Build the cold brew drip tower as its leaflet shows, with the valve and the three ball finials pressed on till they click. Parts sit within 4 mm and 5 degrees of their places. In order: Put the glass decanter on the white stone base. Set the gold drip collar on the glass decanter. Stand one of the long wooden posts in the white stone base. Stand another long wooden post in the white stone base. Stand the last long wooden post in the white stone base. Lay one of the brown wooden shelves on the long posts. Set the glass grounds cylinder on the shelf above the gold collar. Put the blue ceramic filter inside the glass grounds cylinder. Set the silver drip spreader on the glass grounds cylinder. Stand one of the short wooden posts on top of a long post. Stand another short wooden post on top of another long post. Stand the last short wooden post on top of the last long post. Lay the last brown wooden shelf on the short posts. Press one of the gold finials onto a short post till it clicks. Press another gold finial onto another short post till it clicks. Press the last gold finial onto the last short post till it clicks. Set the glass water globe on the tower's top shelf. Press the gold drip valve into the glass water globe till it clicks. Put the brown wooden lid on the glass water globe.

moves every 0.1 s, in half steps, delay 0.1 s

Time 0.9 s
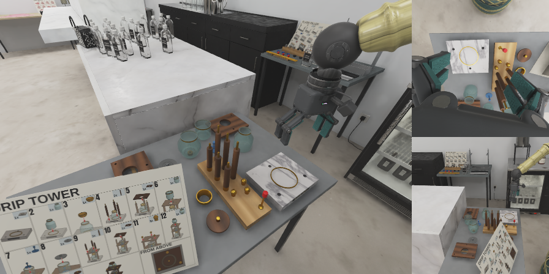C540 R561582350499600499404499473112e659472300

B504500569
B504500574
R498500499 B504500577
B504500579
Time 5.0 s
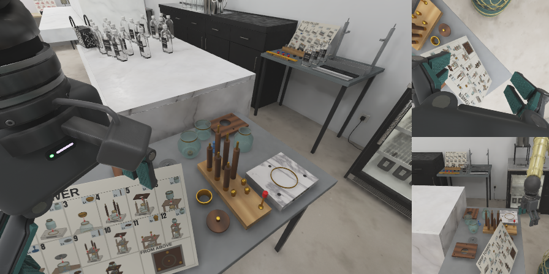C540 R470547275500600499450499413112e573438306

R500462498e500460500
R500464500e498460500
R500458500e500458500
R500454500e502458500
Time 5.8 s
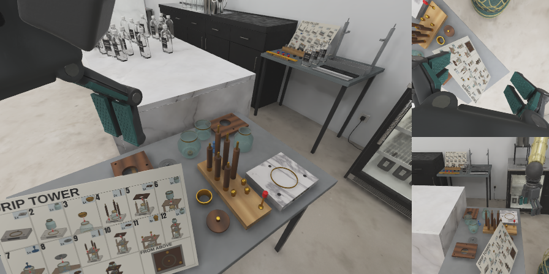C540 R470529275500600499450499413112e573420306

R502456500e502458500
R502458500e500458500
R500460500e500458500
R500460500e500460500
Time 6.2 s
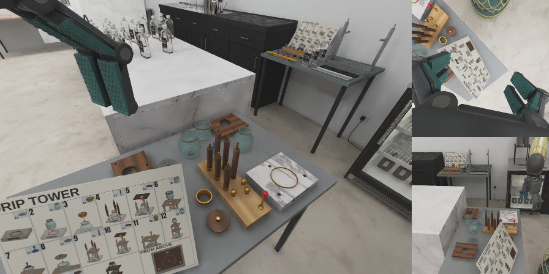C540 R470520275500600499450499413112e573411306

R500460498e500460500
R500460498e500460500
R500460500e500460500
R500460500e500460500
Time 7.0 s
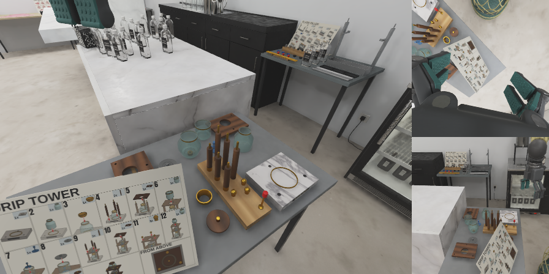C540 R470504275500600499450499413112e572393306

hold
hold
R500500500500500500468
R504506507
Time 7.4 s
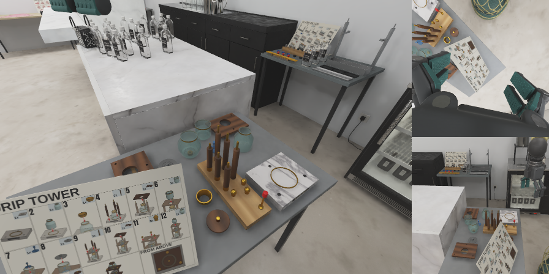C540 R470502275500600499450499413112e572392306

R511514520
R521530542
R530544563500502500500
R536552573500504500500e519512545
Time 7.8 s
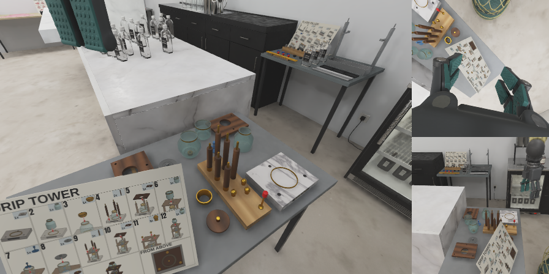C540 R472506279500600499450499413080e573392309

R539556577500506500500e520514547
R539558577500506500500e519512543
R539556577502508500500e516512539
R539556577502508500500
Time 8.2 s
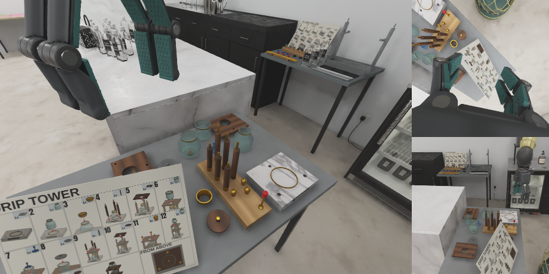C540 R480519296500600498447499415080e578395319

R539556577502508500500
R537556577502508500500
R539558577502508500500e513520538
R539558577502508500500
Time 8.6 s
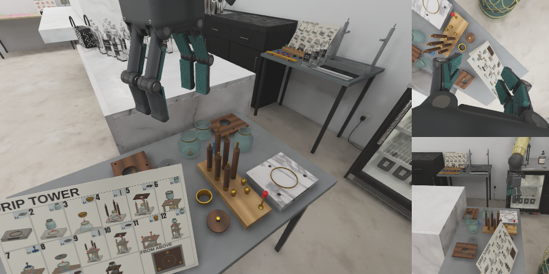C540 R490533315500600499441499419080e582400330

R540556579500508500500
R540556579500508500500
R539556577502508500500e509522537
R537556577502508500500e508524539
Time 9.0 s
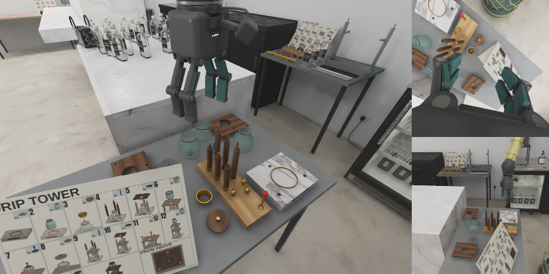C540 R498545331500600498437499423080e584404337

R537556577502508500500e507526537
R540556579502508501500e509528537
R540556579502508501500e509530537
R540556579502508500500e509532537
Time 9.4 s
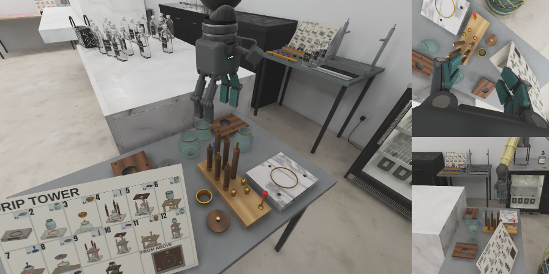C540 R508559350500600499431499427080e587412349

R539556577502508500500e509534537
R539556577502508500500e510536539
R538554579502508500500e511538538
R540556579502508500500e511540538
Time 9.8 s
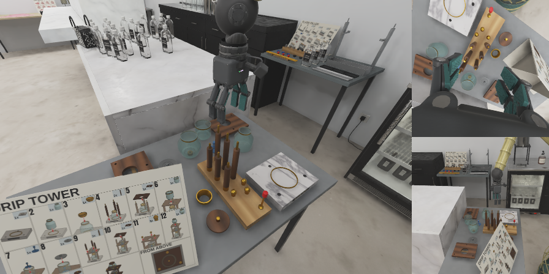C540 R515570365500600499428499431080e589418356

R539556577502508500500
R537556577502508500500
R537556577502508500500
R539558575500508502500e521552542
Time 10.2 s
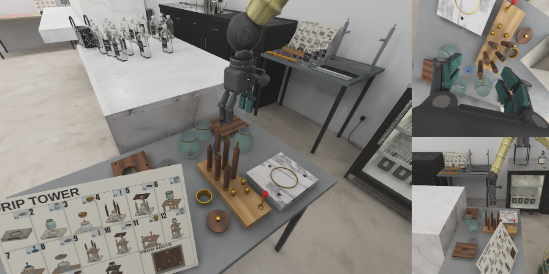C540 R524583383500600499423500436080e592428365

R539560575502508501500e523556542
R537562575502508500500e518556539
R536562571502508500500
R533566568502506500500
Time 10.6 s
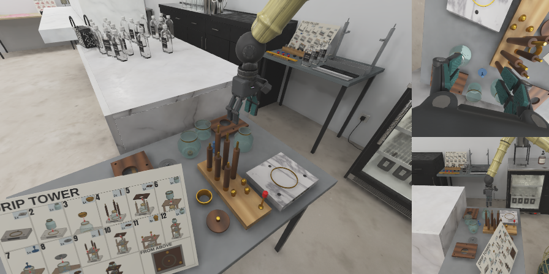C540 R533597400500600499419500441080e597441374

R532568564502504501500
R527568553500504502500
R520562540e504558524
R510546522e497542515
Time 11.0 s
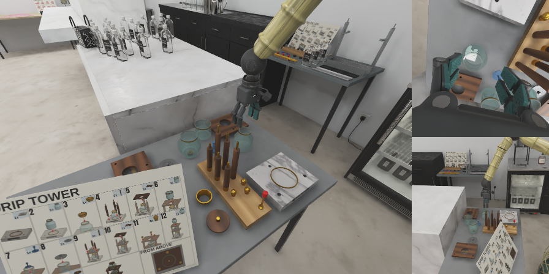C540 R540614415500600499417499444080e599458383

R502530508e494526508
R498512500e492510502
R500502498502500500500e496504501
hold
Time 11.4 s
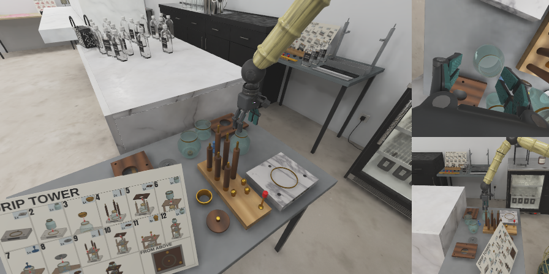C540 R541620417500600499417500444080e598462384

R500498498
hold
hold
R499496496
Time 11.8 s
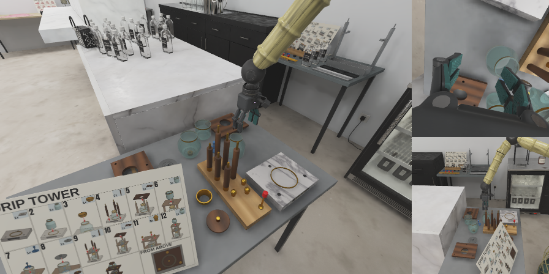C540 R541620417500600500417500444080e598462384

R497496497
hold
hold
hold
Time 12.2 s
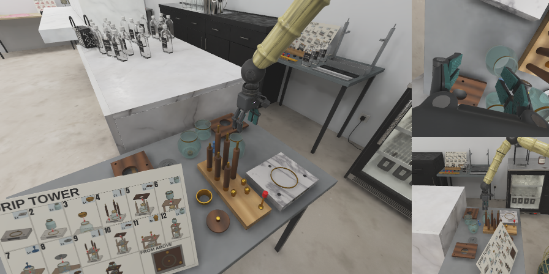C540 R541620417500600500417500444080e598462384

R494500491
R485502481
R472504468
R461506458
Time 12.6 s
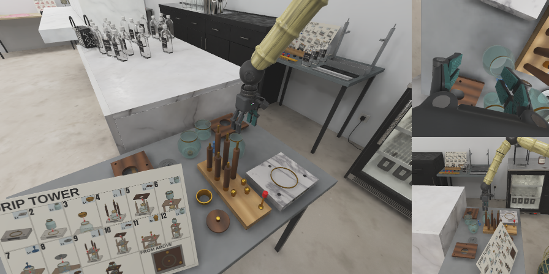C540 R539620415500600500417500444080e596461383

R460510456
R468514462
R482524478
R492530492e486524503
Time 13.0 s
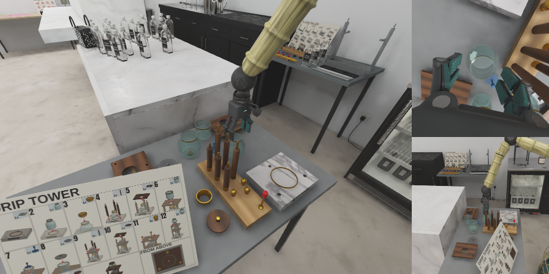C540 R531623406500600500417500444080e586461380

R500528498e496526507
R498520499
R499510496
R501500498
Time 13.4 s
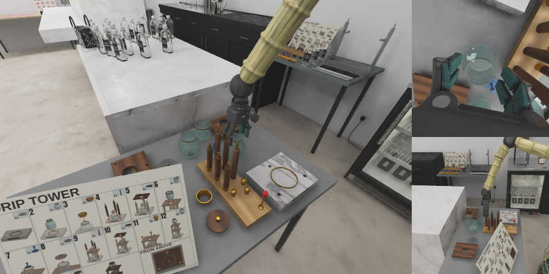C540 R530629406500600500417500444080e583466381

hold
R502498500500500500460
R500500500500500500460
R500500498500500500460
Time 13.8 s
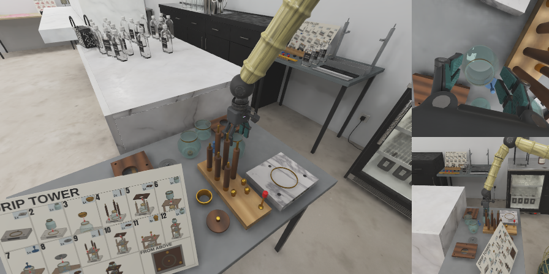C540 R531629406500600500417500444069e583466381

R500498498500500500460
R500498498500500500490
R500498500500500500490
R500498500500500500490
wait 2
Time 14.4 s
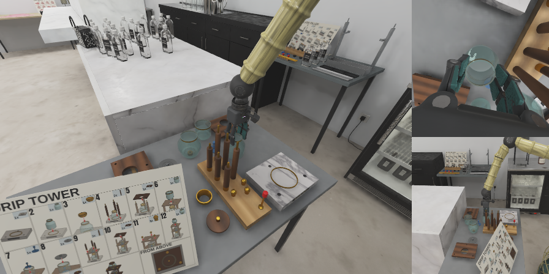C540 R531629406500600500417500444054e583466381

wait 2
R500484498
R501468496
R513446486
R528432472
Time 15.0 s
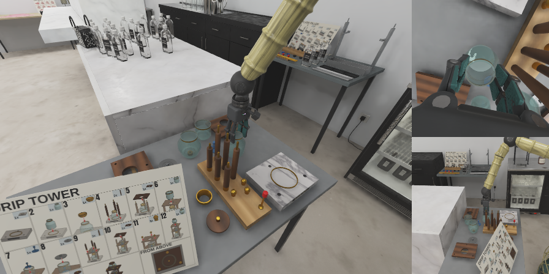C540 R531624406500600500417500444054e584463380

R548434453e532426480
R565448437e527426475
R573462429e513430470
R575470428e500436465
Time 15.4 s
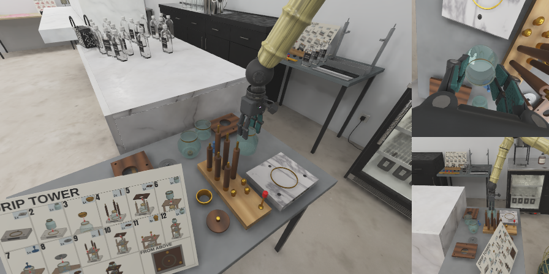C540 R545611393499600500417500444054e590444374

R577480426e487444464
R578486423e472454462
R578494423e450464457
R577504426e429478454
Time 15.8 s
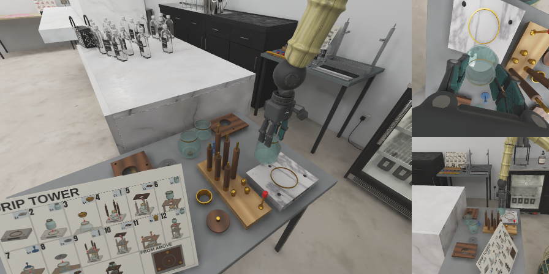C540 R559608378499600500417500444054e586434367

R566516434
R553528448e405524464
R533532467e423534478
R515528484e453532493
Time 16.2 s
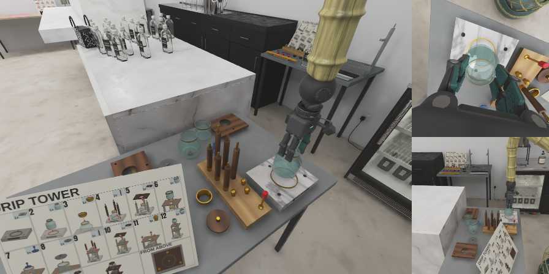C540 R573613365500600500417500444054e568434358

R505514495
hold
R500498498
hold
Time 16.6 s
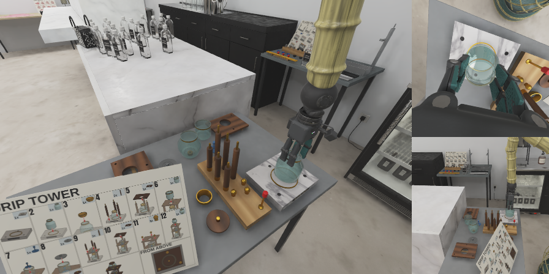C540 R574616364500600500417500444054e561438357

hold
hold
R502500501
hold
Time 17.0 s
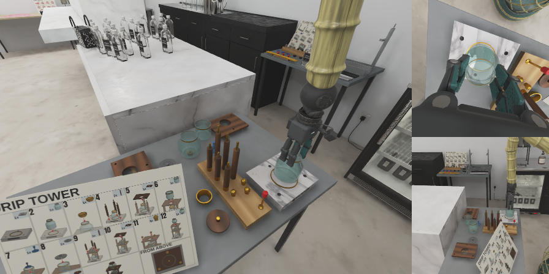C540 R574616364500600500417500444054e561438357

hold
hold
R500500498
R500504498
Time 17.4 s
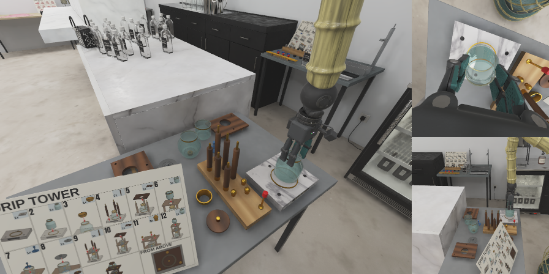C540 R574616364500600500417500444054e561439357

R498506499
R495508497
R495508497
R498508499
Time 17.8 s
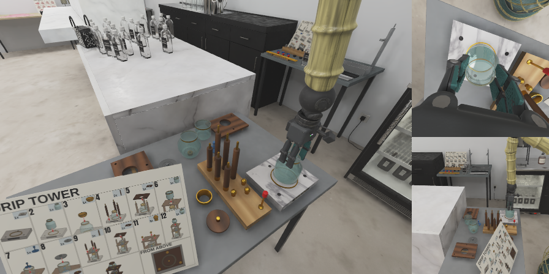C540 R573618364501600500417500444054e559440357

R500508500
R500508500
R500508498
R500508498
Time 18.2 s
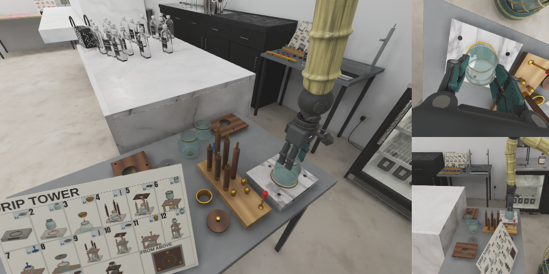C540 R573620364500600500417500444054e558443357

R500504498
R500498498
hold
hold
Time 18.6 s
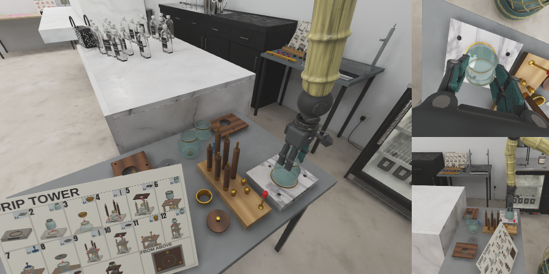C540 R573621364500600500417500444054e556444357

hold
hold
hold
R500500500500500500518
hold
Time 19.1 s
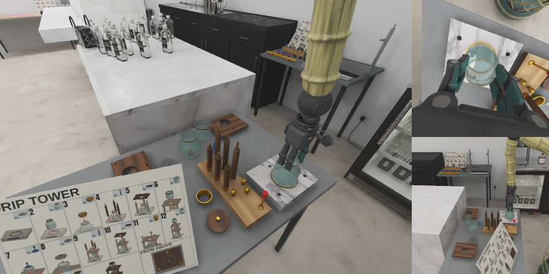C540 R573621364500600500417500444055e556444357

hold
R500498498
hold
hold
R500486500
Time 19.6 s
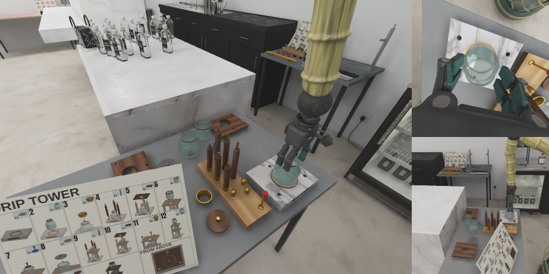C540 R573621364500600500417500444072e557444357

R500472498
R493454496
R481442490500500500495
R456442480
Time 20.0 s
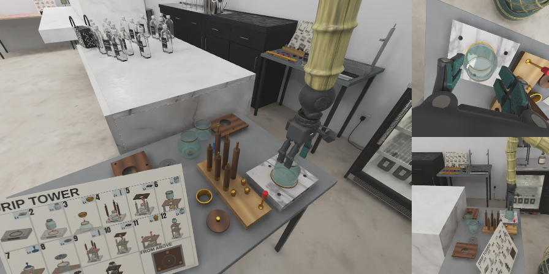C540 R572615364500600500417500444072e561438356

R431450470
R413462464500500500500
R406470461
R406476459
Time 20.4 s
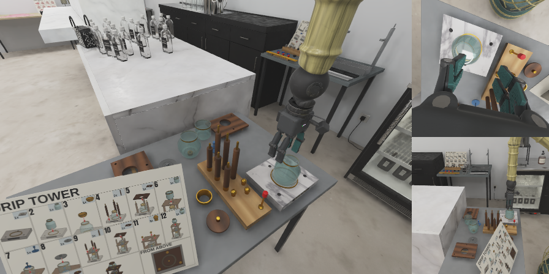C540 R559604358500600500417500444067e564427350

R406482461
R405484464500502502500
R404486468e482500484
R400488471e489506497
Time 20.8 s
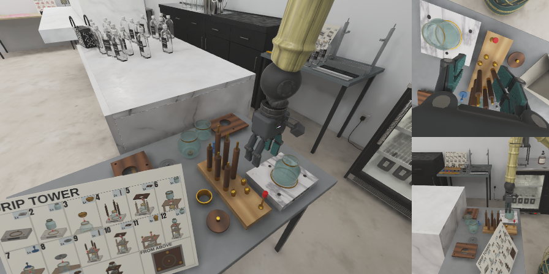C540 R538600350500600501417501445067e558424342

R400492479e485512497
R402496487e480520501
R403506491e474528504
R414532494e458546506
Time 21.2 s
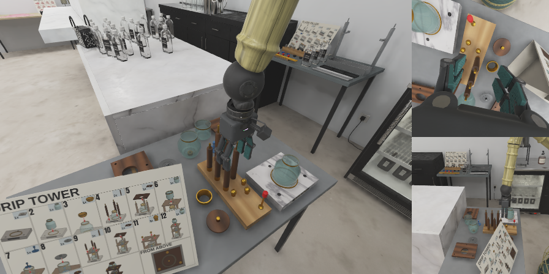C540 R516598346501600501416501445067e554426341

R430560499e446564505
R451582500e439576503
R467594500e438582501
R479600499499502502500e442586500
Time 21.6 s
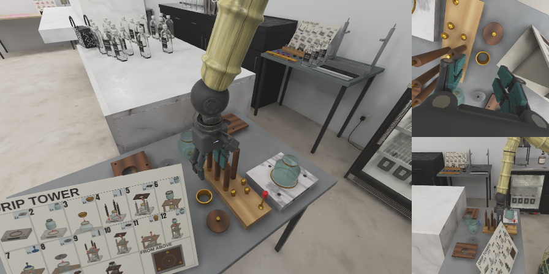C540 R500609345501600500416501445067e543439342

R489600498e446586497
R496590499500500502500e456578496
R498576500
R500554500
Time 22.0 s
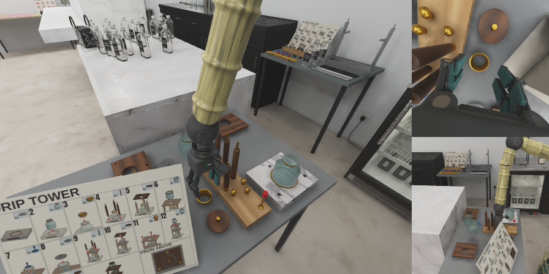C540 R497632345501600499416500446067e530461342

R502534500
hold
R502504500
hold
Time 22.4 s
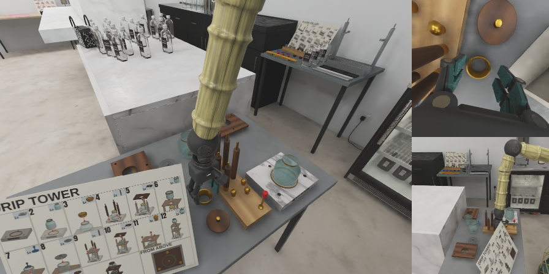C540 R497639345500600500416500446067e528465342

hold
R499508502
R499518506
R499530506
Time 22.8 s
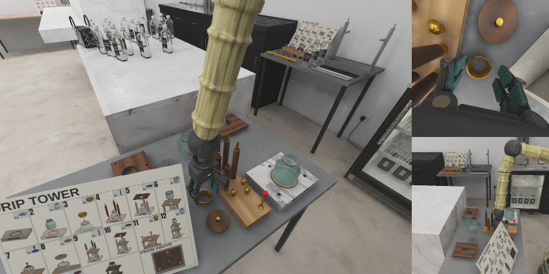C540 R497640346500600500416500446067e527466342

R501536504
R500530502
R500520500
R500510498
